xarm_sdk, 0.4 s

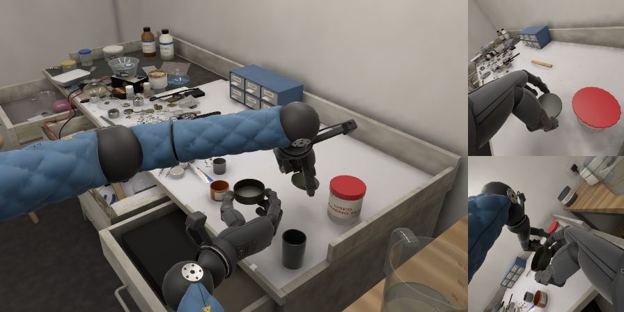R 581 245 115, 54 84 0, 84 -53 -13, 47, tips 16 15 124, 27 83 125, 6 73 123, -15 74 121. L 743 260 79, 21 -13 -97, -41 -91 3, 35, tips 17 -10 124, 27 -80 125, 6 -44 64, -13 -42 57. Camera 207 -216 567, 51 68 -52, 80 -60 -1
right.set_servo_cartesian([580.8, 244.9, 115.4, -89.3, -82.3, -33.3])
right.set_gripper_position(412)
right.move_thumb(16.4, 15.1, 123.5)
right.move_index(26.9, 83.3, 124.6)
right.move_middle(5.6, 73.0, 123.0)
right.move_ring(-15.0, 73.8, 121.2)
left.set_servo_cartesian([743.3, 260.1, 79.1, 178.1, -14.3, -23.7])
left.set_gripper_position(312)
left.move_thumb(16.5, -10.4, 123.7)
left.move_index(26.6, -80.0, 125.1)
left.move_middle(5.6, -44.3, 63.7)
left.move_ring(-13.5, -41.8, 56.6)

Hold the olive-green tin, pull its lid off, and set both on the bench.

right.set_servo_cartesian([580.7, 245.0, 115.8, -89.1, -82.3, -33.4])
right.set_gripper_position(283)
right.move_thumb(19.4, 32.1, 121.3)
right.move_index(25.8, 68.1, 122.8)
right.move_middle(5.6, 72.8, 122.9)
right.move_ring(-15.3, 74.0, 121.2)
left.set_servo_cartesian([755.6, 260.1, 25.1, 178.9, -12.7, -24.2])
left.set_gripper_position(180)
left.move_thumb(19.3, -29.1, 121.7)
left.move_index(25.6, -61.0, 122.0)
left.move_middle(5.6, -44.3, 63.6)
left.move_ring(-13.3, -41.7, 57.1)
